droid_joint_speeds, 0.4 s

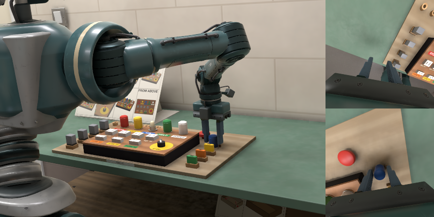R joints 93 34 -118 81 -83 64 -130, 523 -213 37, 0 0 -100, -8 -100 0, 39. L joints 68 76 -65 116 87 -96 50, 384 350 163, -1 0 -100, 18 -98 0, 39. Torso joints 375. Base. Camera -730 -902 530, 79 55 -26, 55 -83 -9

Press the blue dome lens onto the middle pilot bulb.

[0.00, 0.00, 0.00, 0.00, 0.00, 0.00, -0.02, 0.73, 0.00, 0.00, 0.00, 0.00, 0.00, 0.00, 0.00, 0.65, 0.000, 0.000, 0.000, 0.000]
